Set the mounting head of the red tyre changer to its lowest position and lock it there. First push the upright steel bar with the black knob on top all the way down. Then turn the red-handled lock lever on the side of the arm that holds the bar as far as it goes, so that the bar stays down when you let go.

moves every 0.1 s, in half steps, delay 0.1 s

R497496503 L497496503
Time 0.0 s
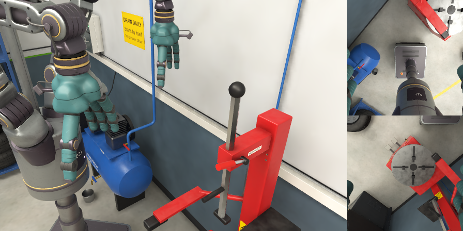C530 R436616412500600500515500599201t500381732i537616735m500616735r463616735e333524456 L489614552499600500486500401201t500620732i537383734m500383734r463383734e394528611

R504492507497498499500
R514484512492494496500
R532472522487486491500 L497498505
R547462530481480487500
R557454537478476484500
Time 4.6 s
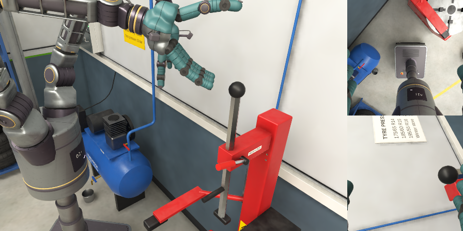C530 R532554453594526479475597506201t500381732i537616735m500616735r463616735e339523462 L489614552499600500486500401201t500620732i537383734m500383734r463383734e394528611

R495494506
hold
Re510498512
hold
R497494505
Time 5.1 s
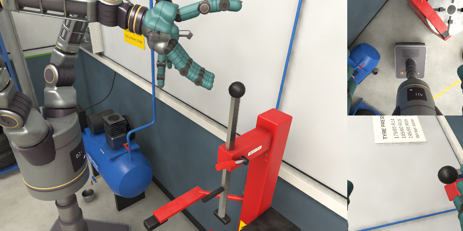C530 R532555453594526479475597506201t500381732i537616735m500616735r463616735e339522463 L489614552499600500486500401201t500620732i537383734m500383734r463383734e394528611

hold
Re510498512
hold
hold
hold
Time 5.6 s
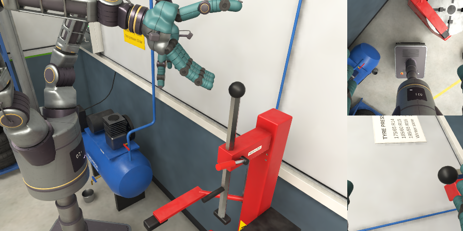C530 R532554453594526480475597506201t500381732i537616735m500616735r463616735e339522465 L489614552499600500486500401201t500620732i537383734m500383734r463383734e394528611

Re510496514
R497494503
hold
Re509496516
hold
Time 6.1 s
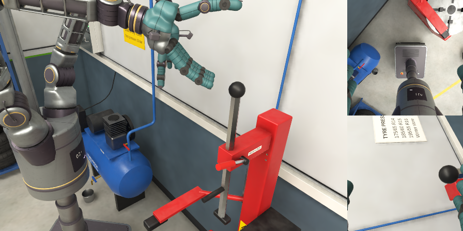C530 R532554453594526480475597506201t500381732i537616735m500616735r463616735e338521466 L489614552499600500486500401201t500620732i537383734m500383734r463383734e394528611

hold
R494496502498502501500e509496516
Re510496520
hold
Re510496518
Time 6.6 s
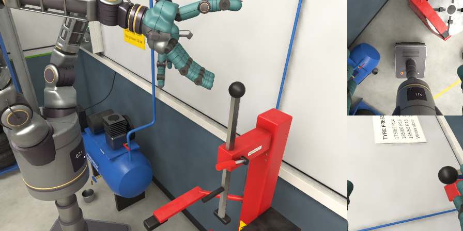C530 R532554453594526479475597505201t500381732i537616735m500616735r463616735e338521469 L489614552499600500486500401201t500620732i537383734m500383734r463383734e394528611

hold
R497494503e509494522
Re510494524
hold
Re510494526
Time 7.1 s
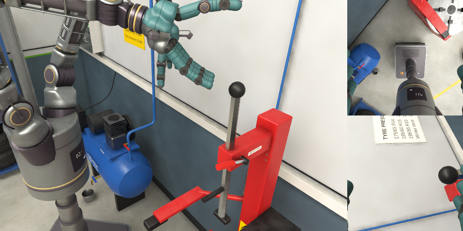C530 R532554453594526479475597506201t500381732i537616735m500616735r463616735e338520471 L489614552499600500486500401201t500620732i537383734m500383734r463383734e394528611

R494496502e510494532
R495494504e509494535
Re511494534
Re511492536
R497494503e512492540
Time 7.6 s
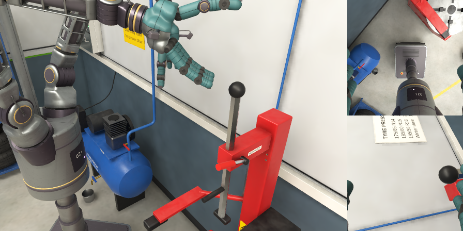C530 R532555453594526479474596506201t500381732i537616735m500616735r463616735e338519476 L489614552499600500486500401201t500620732i537383734m500383734r463383734e394528611

Re513492542
hold
Re514494544
R494496502
R494494502499500498500
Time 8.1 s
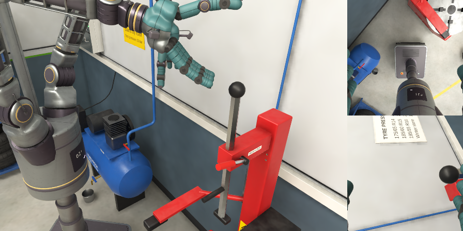C530 R532555453594527479474596506201t500381732i537616735m500616735r463616735e339517482 L489614552499600500486500401201t500620732i537383734m500383734r463383734e394528611

Re512496540
R494496502
R503484501498502494500
R511472496497502490500e543498612
R521462502495500485500e560506634
